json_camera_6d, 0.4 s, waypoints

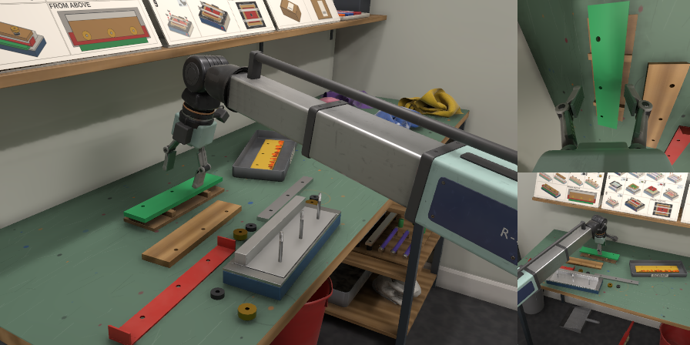R -160 3 1088, -27 84 47, 83 45 -33, 68. Base. Camera 469, 3 -93 -36
{"arm": {"position": [-0.160, 0.003, 1.088], "rotation": [0.494, -0.303, 0.815, 0.827, 0.453, -0.333], "gripper": 0.068}, "base": [0.000, 0.000, 0.000]}

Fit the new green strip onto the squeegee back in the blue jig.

{"arm": {"position": [-0.169, 0.008, 1.075], "rotation": [0.504, -0.293, 0.812, 0.821, 0.455, -0.345], "gripper": 0.068}, "base": [0.000, 0.000, 0.000]}
